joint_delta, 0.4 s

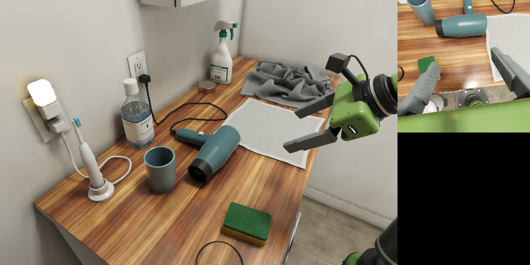R joints -38 -6 130 -66 42 -121, 341 122 209, 67 -9 -73, 8 -98 19, 92. Camera 311 550 493, 42 -67 -61, -85 -53 0

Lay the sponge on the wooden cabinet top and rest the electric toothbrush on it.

R461651407644422490500
